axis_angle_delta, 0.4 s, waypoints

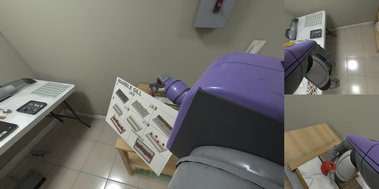R 438 -564 45, 0 0 -100, 80 -61 0, 13, tips 8 34 123, 25 62 125, 6 61 124, -10 43 55. L 558 292 503, -37 21 -91, -79 44 42, 30, tips 15 -24 125, 23 -69 125, 6 -69 125, -10 -40 66. Base. Head -49 41. Camera 122 -63 549, 50 -56 -66, -75 -66 0

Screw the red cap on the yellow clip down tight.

right position: 0.1 0.1 0.1; rotation: -0.01 0.00 1.00 2.0; gripper: 0.0; thumb: 0.4 0.4 -0.1; index: -0.1 -0.1 0.0; middle: 0.0 -0.2 -0.1; ring: 0.0 0.0 0.0
left position: 0.0 0.0 0.0; gripper: 3.0; thumb: 0.0 0.0 0.0; middle: 0.0 0.0 0.1; ring: 0.0 0.0 0.0
base: 0.0 0.0 0.0
head: 0.2 0.0
